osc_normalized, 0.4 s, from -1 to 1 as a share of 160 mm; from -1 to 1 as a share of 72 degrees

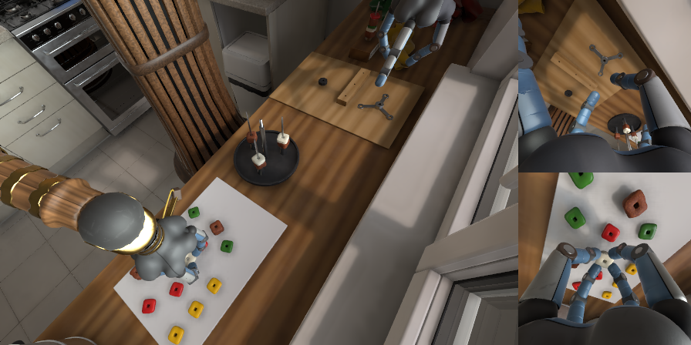R 657 -403 52, 0 0 -100, 100 -8 0, 26, tips 0 -23 177, 23 0 177, 0 23 178, -23 0 177. L 675 366 198, 0 0 -100, 98 20 0, 36, tips 0 28 179, 146 0 157, 0 -28 179, -146 0 157. Camera 904 -294 637, -44 26 -86, 66 74 -11

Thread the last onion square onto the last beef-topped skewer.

[-0.207, 0.435, 0.209, -0.002, -0.004, -0.115, 0.88, 0.000, 0.000, 0.000, 0.000, 0.000, 0.000, 0.000, 0.000, 0.000, 0.000, 0.000, 0.000, 0.000, 0.000, 0.000, 0.000, 0.000, 0.000, 0.63, 0.000, 0.000, 0.000, 0.000, 0.000, 0.000, 0.000, 0.000, 0.000, 0.000, 0.000, 0.000]
